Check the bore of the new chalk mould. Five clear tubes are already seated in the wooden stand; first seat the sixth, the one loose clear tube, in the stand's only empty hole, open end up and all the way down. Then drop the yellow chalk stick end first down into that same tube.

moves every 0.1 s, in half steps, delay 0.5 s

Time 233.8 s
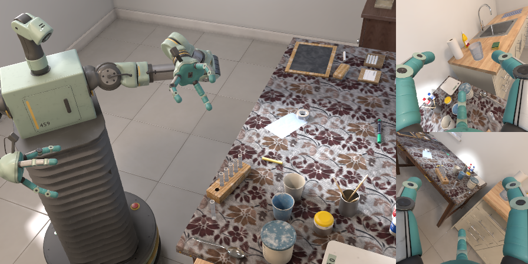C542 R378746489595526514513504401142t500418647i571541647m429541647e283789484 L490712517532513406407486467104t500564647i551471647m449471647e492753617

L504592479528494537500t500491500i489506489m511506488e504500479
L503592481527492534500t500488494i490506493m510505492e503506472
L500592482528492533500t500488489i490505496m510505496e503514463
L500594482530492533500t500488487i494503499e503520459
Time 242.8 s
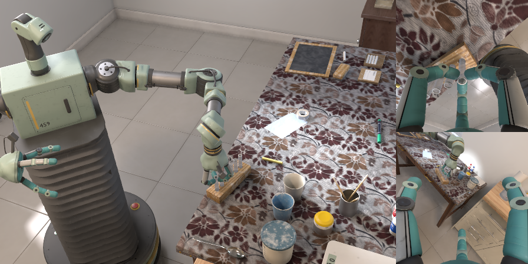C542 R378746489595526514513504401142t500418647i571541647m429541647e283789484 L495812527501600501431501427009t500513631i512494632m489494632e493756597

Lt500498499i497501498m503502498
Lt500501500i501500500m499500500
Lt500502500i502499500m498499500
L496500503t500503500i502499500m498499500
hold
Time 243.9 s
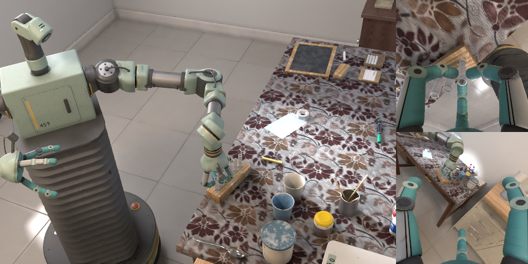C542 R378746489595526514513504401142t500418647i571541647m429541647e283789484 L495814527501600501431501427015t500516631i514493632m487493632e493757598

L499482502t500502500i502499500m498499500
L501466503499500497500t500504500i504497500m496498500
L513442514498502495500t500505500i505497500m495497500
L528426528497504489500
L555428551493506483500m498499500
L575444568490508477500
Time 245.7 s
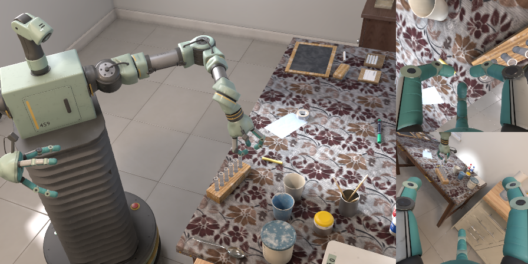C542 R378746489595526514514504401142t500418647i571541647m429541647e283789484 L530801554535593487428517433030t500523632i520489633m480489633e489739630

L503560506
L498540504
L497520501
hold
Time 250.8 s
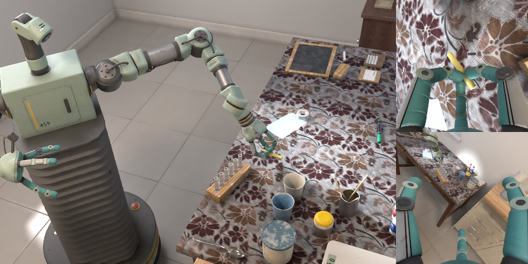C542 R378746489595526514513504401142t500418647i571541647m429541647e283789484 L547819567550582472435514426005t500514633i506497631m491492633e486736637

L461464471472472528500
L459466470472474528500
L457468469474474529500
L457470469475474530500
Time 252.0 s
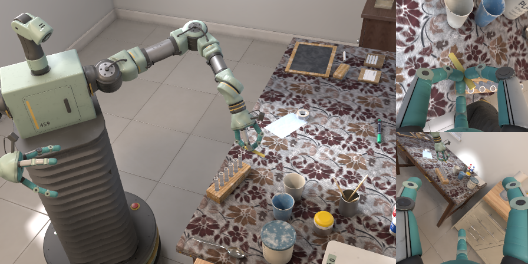C542 R378746489595526514513504401142t500418647i571541647m429541647e283789484 L529801552528582450485453413005t500514633i506497631m491492633e483733643

L456476468483474536500
L454478467484476539500
L454478467486476540500
L454478467488476541500
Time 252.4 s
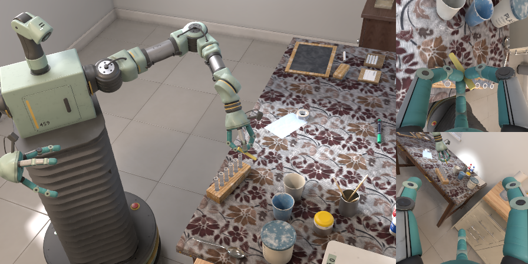C542 R378746489595526514513504401142t500418647i571541647m429541647e283788485 L521797547519581444509442419005t500514633i506497631m491492633e483734643

L454478467489476539500
L453478469491476540500t500493495m505510494
L453478469492478541500
L453480469492478541500
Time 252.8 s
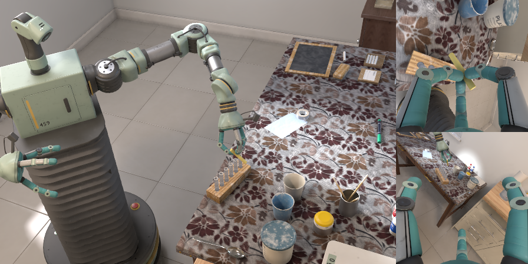C542 R378746489595526514513504401142t500418647i571541647m429541647e283789485 L514794541511579439533439428005t500514633i506497631m491492633e483735642

L453488469495478540500
L455496470498476539500
L463508476500476536500
L474518484501476530500
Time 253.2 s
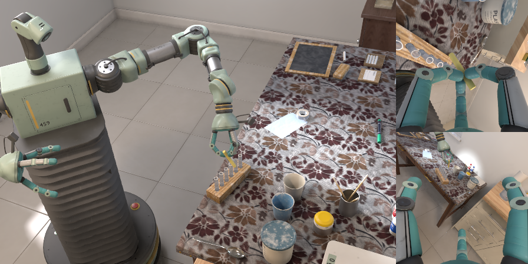C542 R378746489595526514513504401142t500418647i571541647m429541647e283788485 L506791535501576435557446438005t500514633i506497631m491492633e484736640

L485522494501480521500
L494518499501486512500
L497512501
L497504501
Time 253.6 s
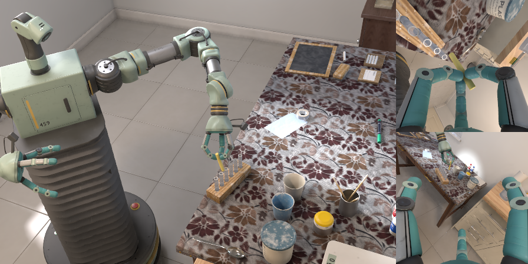C542 R378746489595526514513504401142t500418647i571541647m429541647e283788485 L498789530492573432576460448005t500514633i506497631m491492634e486737638

hold
hold
L499498502501500503500
L498500504503500506500
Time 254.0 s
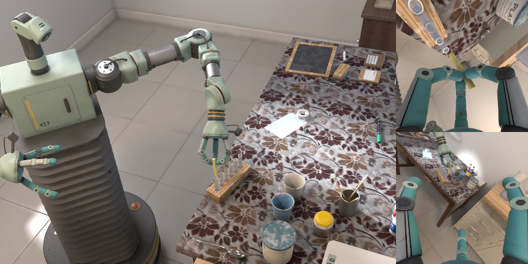C542 R378746489595526514513504401142t500418647i571541647m429541647e283788485 L495792528490572432586472458005t500514633i506497631m491492634e486738636

L498504504504500509500
L498506504504500509500
L499506502
L499504502
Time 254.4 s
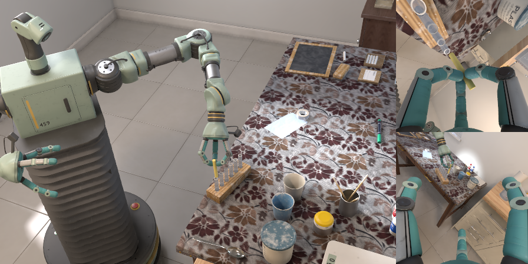C542 R378746489595526514513504401142t500418647i571541647m429541647e283788485 L495793528490572432587473459005t500514633i506497631m491492634e486738636

hold
hold
hold
hold
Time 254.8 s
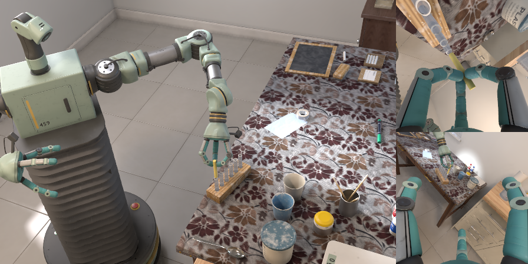C542 R378746489595526514513504401142t500418647i571541647m429541647e283788485 L495794528487573433588478458005t500514633i506497631m491492634e487738635

L497498501
L497500501
L497504501
L497506501
L497508501
L497510501
L497512501
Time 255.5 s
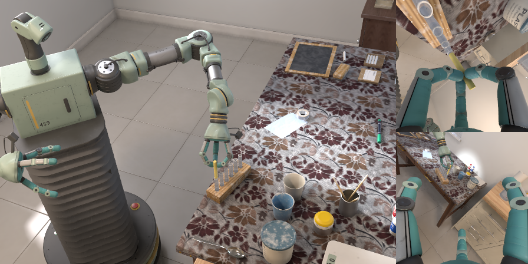C542 R378746489595526514513504401142t500418647i571541647m429541647e283788485 L495795528486574434588479458005t500514633i506497631m491492634e487739635

L497512501
L497508501
hold
hold
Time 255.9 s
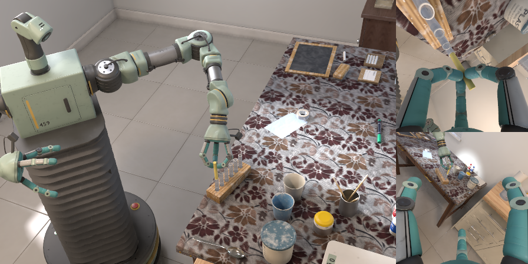C542 R378746489595526514513504401142t500418647i571541647m429541647e283788485 L495797528486574434588479458006t500514633i506496632m491492634e487739635

hold
hold
Lt500497498m503505497
Lt500499500m501500500
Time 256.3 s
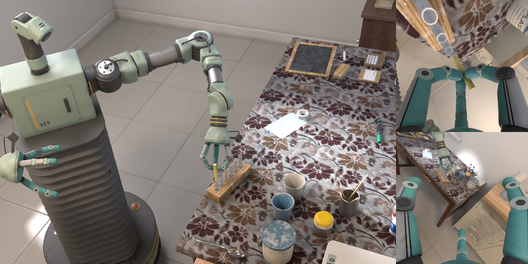C542 R378746489595526514513504401142t500418647i571541647m429541647e283788485 L495799528486574434588479458006t500514633i506496633m491492634e487739634

Lt500502500i501499500m499499500
Lt500503500i503498500m497498500
Lt500505500i504498500m496498500
Lt500507500i510494500m492497500
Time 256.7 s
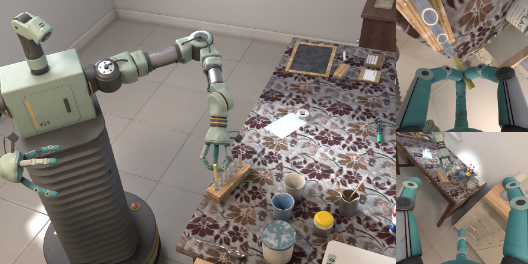C542 R378746489595526514513504401142t500418647i571541647m429541647e283788485 L495799528486574434588479458006t500514633i506496633m491492634e487739634

Lt500503499i509495500m494498499
Lm496500499
hold
hold
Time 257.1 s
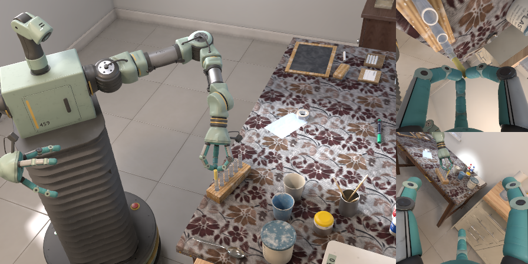C542 R378746489595526514513504401142t500418647i571541647m429541647e283788485 L495799528486574434588479458010t500516633i508495632m490491634e487739634

L498492504
L499484506
L501468516t500508500i507496500m493496500
L501450528t500514503i513493503m487493503
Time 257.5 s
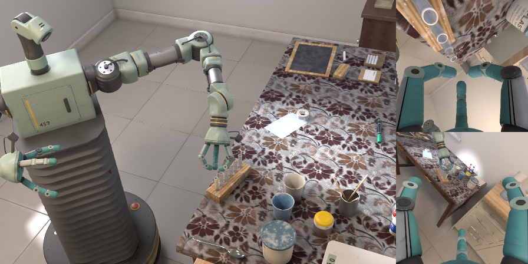C542 R378746489595526514513504401142t500418647i571541647m429541647e283788485 L495799528486574434588479458023t500520633i517490632m483489633e487739634

L506436541t500506500i506497500m494497500e482488536
L506430553t500507502i509495505m491495505e476488546
L508432558t500507507i509495509m490494509
L508434563t500511509
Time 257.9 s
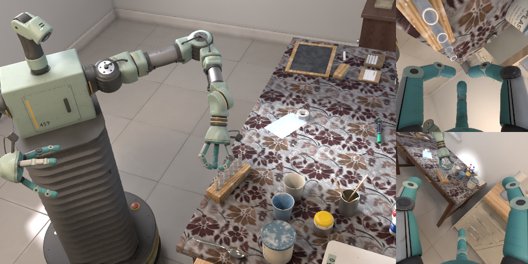C542 R378746489595526514513504401142t500418647i571541647m429541647e283788485 L495798529486574434588479458024t500520632i517490633m483490633e487739634

L508442558t500508507i505497505
L506450553t500506504
L506460541t500501501
L503472529
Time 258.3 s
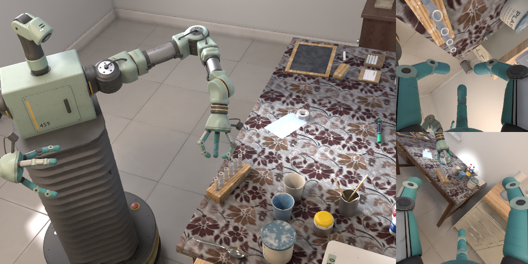C542 R378746489595526514513504401142t500418647i571541647m429541647e283789484 L497788535487574434588479458049t500532635i528484636m472484636e484737640

L502482517
hold
hold
L496496503
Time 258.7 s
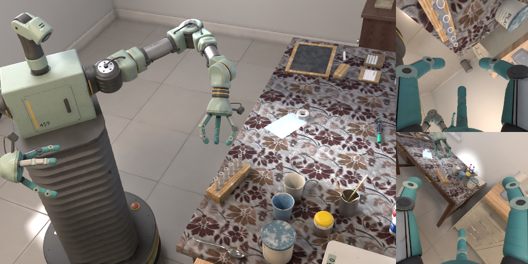C542 R378746489595526514513504401142t500418647i571541647m429541647e283789484 L499779545487574434588479458067t500542644i536479643m464479643e480734648

hold
hold
hold
hold
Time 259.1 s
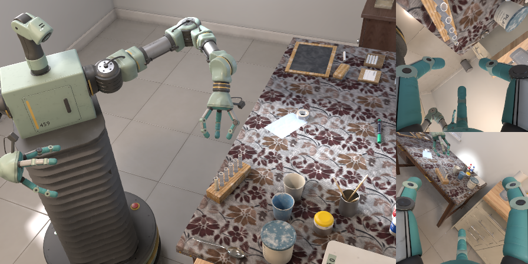C542 R378746489595526514513504401142t500418647i571541647m429541647e283789484 L499777548486574434588479458066t500541643i536479643m464479643e478733651

hold
hold
hold
hold
hold
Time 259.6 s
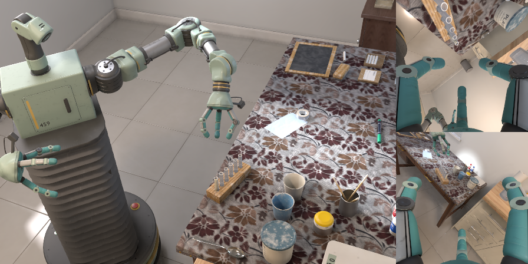C542 R378746489595526514513504401142t500418647i571541647m429541647e283789484 L499777548486574434588479458066t500541643i536479643m464479643e478733651

hold
hold
hold
hold
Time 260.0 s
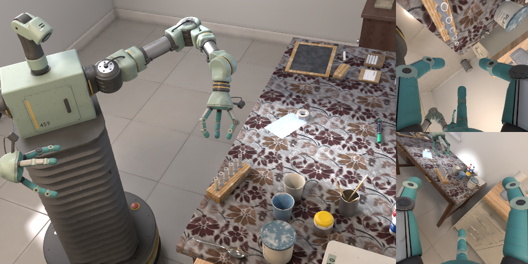C542 R378746489595526514513504401142t500418647i571541647m429541647e283789484 L499777548486574434588479458066t500541643i536479643m464479643e478733651

hold
hold
hold
hold
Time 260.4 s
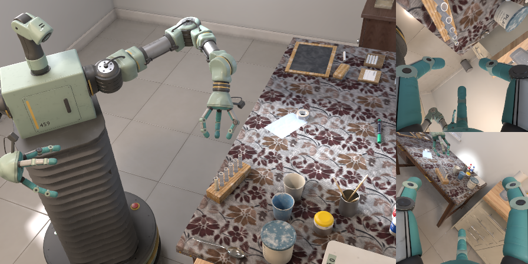C542 R378746489595526514513504401142t500418647i571541647m429541647e283789484 L499777548486574434588479458066t500541643i536479643m464479643e478733651

done
